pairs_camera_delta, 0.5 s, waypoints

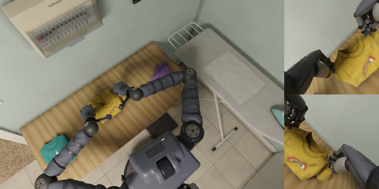R -148 -4 1203, -15 27 95, -77 -63 6, 0, tips 15 40 124, 21 52 126, 2 49 126, -13 47 122, -28 49 109. L -298 110 1155, -8 22 97, 42 89 -17, 0, tips 13 -40 125, 22 -50 126, 5 -52 126, -13 -47 121, -28 -49 109. Base. Camera 1266, 0 -38 -92

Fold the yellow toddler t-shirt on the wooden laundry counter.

R: position x=+0 y=+0 z=+0 thumb thumb_x=+5 thumb_y=+32 thumb_z=-17 index index_x=-2 index_y=-19 index_z=-9 middle middle_x=+3 middle_y=-10 middle_z=-5 little little_x=+0 little_y=+1 little_z=+0 | L: position x=+0 y=+1 z=+1 thumb thumb_x=+6 thumb_y=-36 thumb_z=-19 index index_x=-3 index_y=+21 index_z=-10 middle middle_x=+0 middle_y=+10 middle_z=-5 ring ring_x=+0 ring_y=+0 ring_z=+0 | base forward=+0 left=+0 turn_left=+0.0
